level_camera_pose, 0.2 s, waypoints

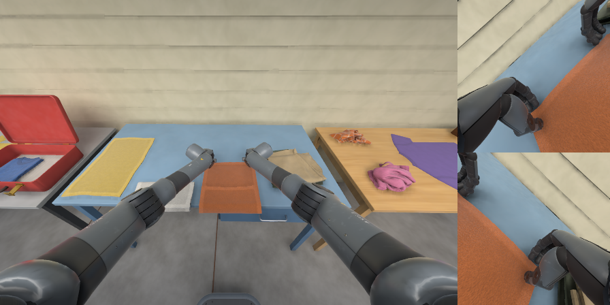R 127 670 634, 0 100 4, -16 -4 99, 24, tips 16 25 123, 25 65 125, 6 67 125, -14 66 121. L -114 669 629, 2 100 6, -19 6 -98, 24, tips 16 -26 124, 25 -66 125, 6 -66 125, -14 -68 121. Base. Head 0 43. Camera 1509, 0 68 73, 100 0 0
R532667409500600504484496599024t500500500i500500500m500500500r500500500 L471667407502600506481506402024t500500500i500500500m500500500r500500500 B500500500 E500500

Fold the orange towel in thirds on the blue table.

R532669408499600504484496599016t501504500i499494500m500495500r500495500 L471669407502600506481506402014t501495499i500505500m500505500r500504500
